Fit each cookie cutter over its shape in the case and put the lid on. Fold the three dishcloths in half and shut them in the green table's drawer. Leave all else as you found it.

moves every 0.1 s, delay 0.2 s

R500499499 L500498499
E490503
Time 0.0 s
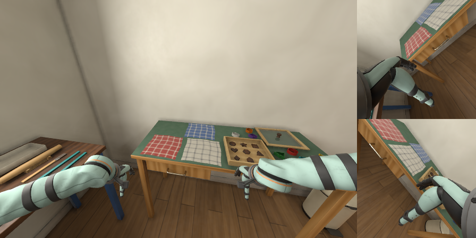C525 R565613327500600500509500600081t513490603i518589604m503590605e613530263 L449615333500600500491500400081t513510603i518411604m503410605e383575270 E504517

E464511
E431521
E403530
E391533
E398531
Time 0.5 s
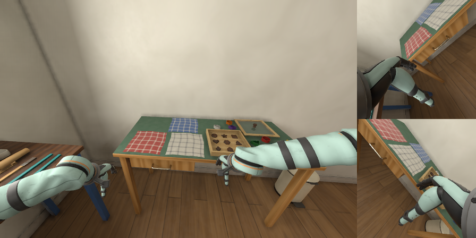C530 R538611339500600500486500599081t513490603i518589604m503590605e600528289 L423613318500600500515500401081t513510603i518411604m503410605e374573241 E491521

R501498499 E424523
hold
hold
hold
hold
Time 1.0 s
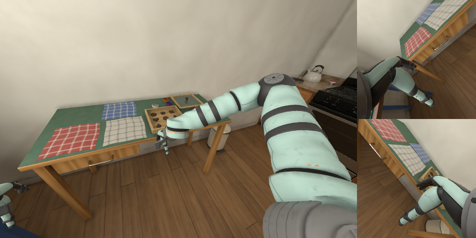C535 R491608345500600500450500586081t513490603i518589604m503590605e567526322 L393610283500600500551500414081t513510603i518411604m503410605e376570193 E468528

hold
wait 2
E507506
E529524
E560549
E585570
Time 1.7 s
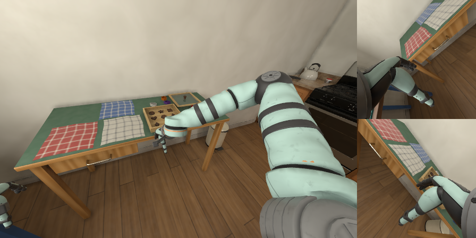C539 R499607346500600500455500589081t513490603i518589604m503590605e573524318 L397609290500600500545500411081t513510603i518411604m503410605e374568202 E472531

E591575
E575561
hold
hold
hold
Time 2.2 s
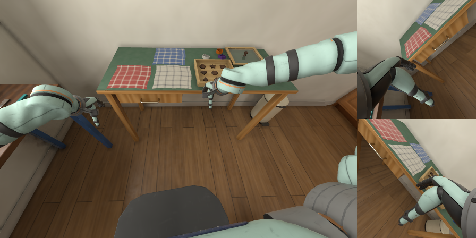C557 R544599343500600500491500600081t513490603i518589604m503590605e603516289 L429601328500600500509500400081t513510603i518411604m503410605e375561254 E494549

hold
hold
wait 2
B501499500
B505497499
B510494498
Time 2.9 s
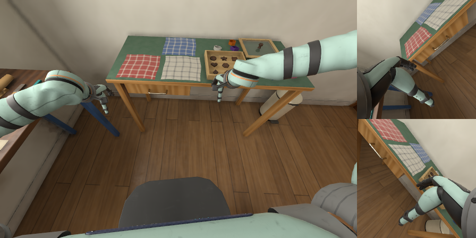C558 R547598342500600500493500600081t513490603i518589604m503590605e605516287 L431600330500600500507500400081t513510603i518411604m503410605e376560258 E495550

B516490498
B523486497
B529483496
B534480495
B539477495
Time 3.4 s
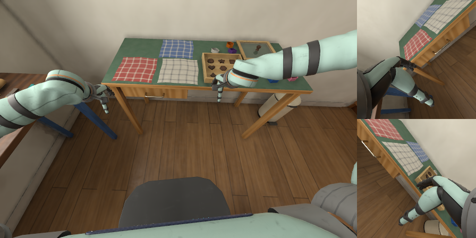C558 R547598343500600500493500600081t513490603i518589604m503590605e605516288 L431600331500600500507500400081t513510603i518411604m503410605e377561259 E495550

B544474494
B548471493
L502499500 B551469493
B554467493
B557465492
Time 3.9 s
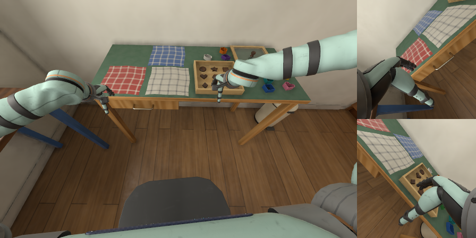C558 R547598343500600500493500600081t513490603i518589604m503590605e603516285 L431601331500600500507500400081t513510603i518411604m503410605e375561254 E495550

B559465492
B560464492
B560463491
B560464491
B559465492
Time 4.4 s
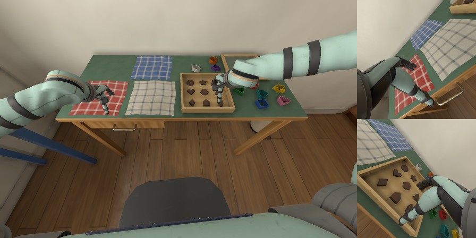C558 R547598342500600500493500600081t513490603i518589604m503590605e603516284 L431601330500600500507500400081t513510603i518411604m503410605e374560253 E495550

B558465492
B556466492
B553468493
B549470493
B545472494
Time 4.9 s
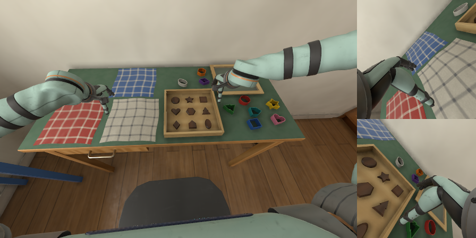C559 R547599342500600500493500600081t513490603i518589604m503590605e603516284 L431601330500600500507500400081t513510603i518411604m503410605e374560253 E495550

B542475495
B537478495
B532481495
B526484496
B520488497
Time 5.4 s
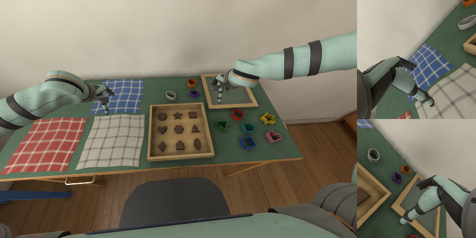C559 R547598342500600500493500600081t513490603i518589604m503590605e605516286 L431600330500600500507500400081t513510603i518411604m503410605e376560257 E495550

B514491498
B508495499
hold
hold
hold
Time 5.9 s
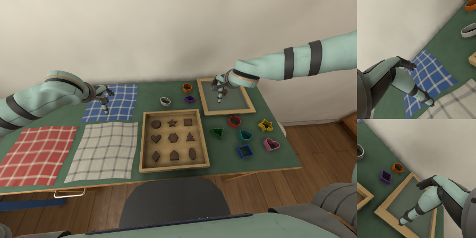C559 R547598342500600500493500600081t513490603i518589604m503590605e605516286 L431600330500600500507500400081t513510603i518411604m503410605e375560257 E495550

R500494499e501501500 L500494499e501497501
R501487500e504498497 L501486500e502488500
R501479499501500500500e505493495 L501478500501500500500e503480498
R501473498e504489495 L501473498e503476498
R501474498e503488495 L500474497e503478499
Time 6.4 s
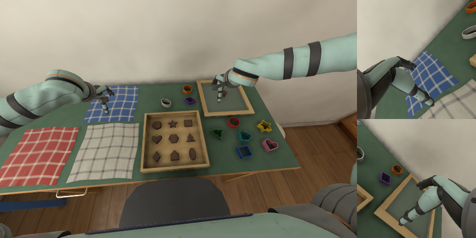C557 R547597345500600501493499600081t513490603i518589604m503590605e606520288 L431600333500600501507501400081t513510603i518411604m503410605e376561259 E495550

R500479499e501489497 L500479499e504482500
R499482500e500489498 L500482500e504483499
R500482500e500489498 L500482500e504482499
R501483499e500490498 L500482500e504483499
R500488499e500493499 L501487499499500500500e504486499
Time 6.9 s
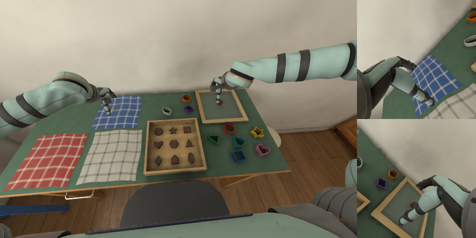C555 R546598350500600501493499600081t513490603i518589604m503590605e607524291 L431601338500600501507501400081t513510603i518411604m503410605e377561263 E495550

R500496499499500500500e500500501 L501495498e504492501
L500500499e502499501
L500500500e501503501
hold
hold
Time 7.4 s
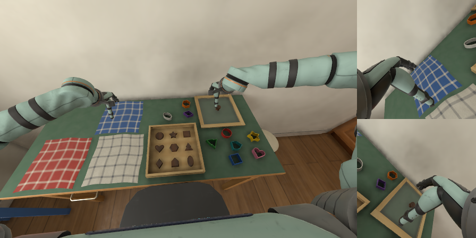C554 R546602352500600499493501600081t513490603i518589604m503590605e607529293 L430604341500600500507500400081t513510603i518411604m503410605e378563265 E495550

hold
R500498497500501502500
R497500495497502504500
R493503492494503507500
R489505488492505512500
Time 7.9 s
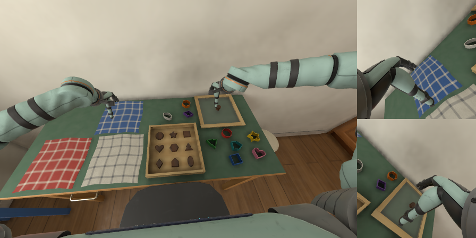C554 R545602352497600497495502600081t513490603i518589604m503590605e607530293 L430604340500600500507500400081t513510603i518411604m503410605e378563265 E495550

R486506484489507516500
R482505481485510519500e502508500
R478504479482512522500e502509500
R475500479480515526500e505513498
R473495480477518529500e506515497
